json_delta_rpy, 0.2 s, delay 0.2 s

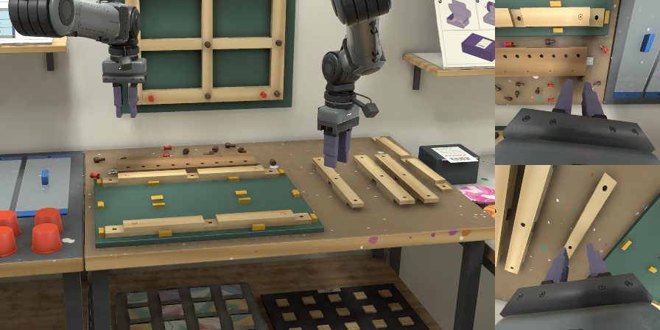R 142 -400 72, 0 0 -100, -56 83 0, 37. L 394 25 142, 0 0 -100, 29 96 0, 22. Base. Camera -1294 260 608, 90 -28 -33, -30 -95 2

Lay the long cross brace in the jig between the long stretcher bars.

{"right": {"position": {"x": 23.6, "y": -50.4, "z": 1.5}, "rotation": {"roll": 0.1, "pitch": 0.5, "yaw": -7.6}}}
